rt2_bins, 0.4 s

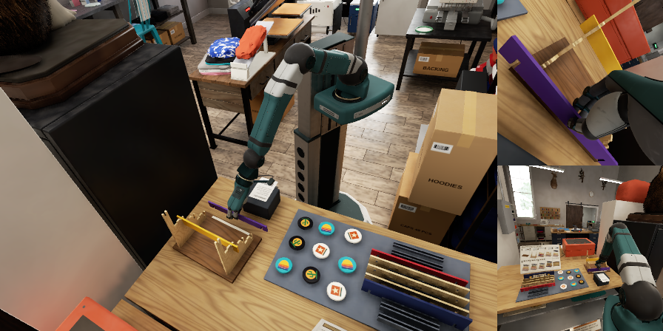R 158 -647 954, -22 -11 -97, 44 -90 0, 1, tips 15 40 123, 24 56 125, 6 56 124. Base. Camera 831 -872 1845, -67 31 -68, 52 84 -13

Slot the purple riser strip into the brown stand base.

0 127 92 140 128 128 124 255 128 125 130 128 129 129 128 129 129 128 128 128
